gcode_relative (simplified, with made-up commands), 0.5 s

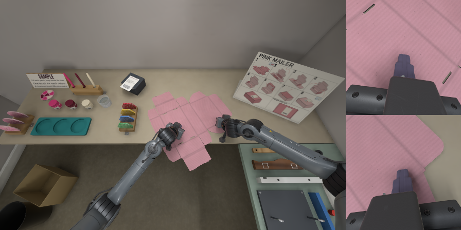R 586 -293 21, 62 -5 -79, -9 -100 0, 0. L 536 -39 21, 56 -32 -77, -50 -87 0, 0. Base. Head 0 62. Camera 225 0 753, 47 0 -88, 0 -100 0

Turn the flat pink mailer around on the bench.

T1 G91 G1 X58.6 Y21.6 Z-0.1 A-0.2 B-0.2 C2.8 S0.0
T2 G91 G1 X-26.0 Y-16.3 Z0.0 A0.0 B0.3 C-2.5 S0.3
